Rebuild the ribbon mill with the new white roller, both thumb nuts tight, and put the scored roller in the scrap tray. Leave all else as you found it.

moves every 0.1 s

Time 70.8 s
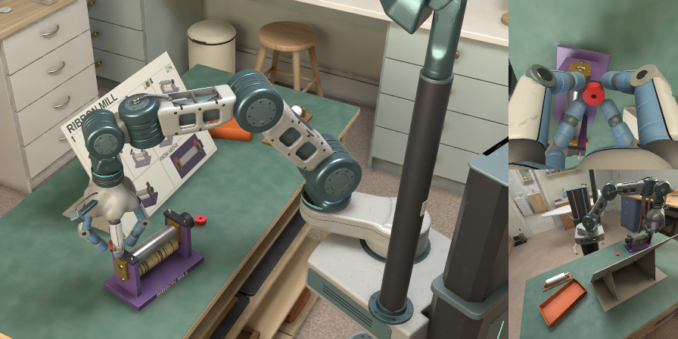C536 R439738514500600500482500598034t500474657i527500658m500527658r473500658e506669539

R500500500500559500500
R501499501500559501500
R500499500500554501500
R500500499500534500500
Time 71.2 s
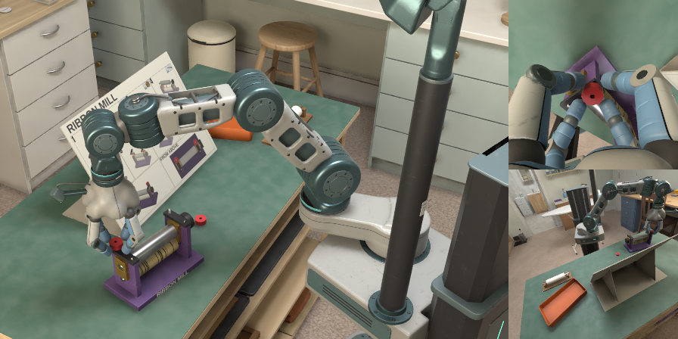C536 R438738514500600500561500579034t500474657i527500658m500527658r473500658e507668538

R500500500500513500500
hold
R501500500
hold
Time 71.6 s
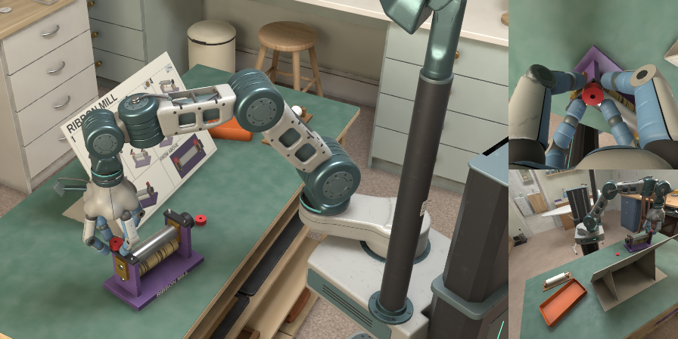C536 R439738514500600500570500571034t500474657i527500658m500527658r473500658e507668538

Rt500504500i495500500m500494500r506500500
hold
R500499500500499500500t500504500i495500500m500494500r506500500
R500500500500498500500t500505500i495500500m500495500r506500500
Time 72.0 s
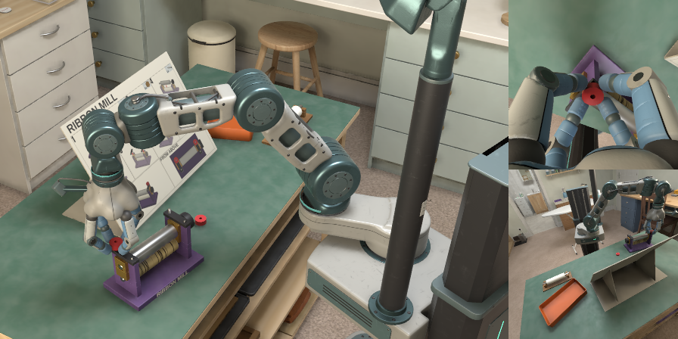C536 R439738514500600500569500572025t500477657i523500658m500522658r478500658e507668538

R500500500500496500500i495500500r501500500
R500500500500486500500t500502499i495500498m500494497r506500497
R500500501500474500500t500506496i489500494m500487493r513500493
R500500500500459500500t500510494i484500491m500482490r519500490
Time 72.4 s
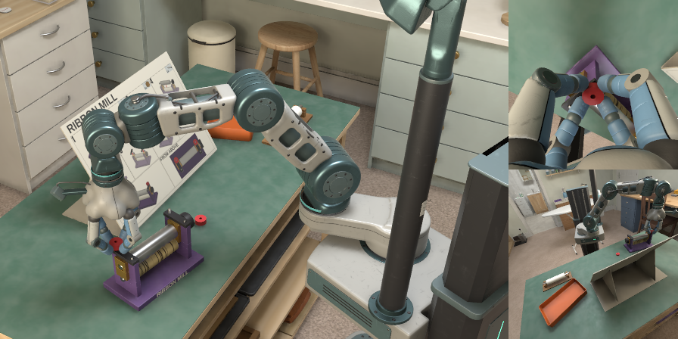C536 R439738514500600500553500585022t500479657i521500658m500520658r479500658e507668538

R500500500500448500500t500511494i483500490m500481490r519500490
R500499500500443500500i483500491
R500499500500442499500m500482491
R500499500500442499500
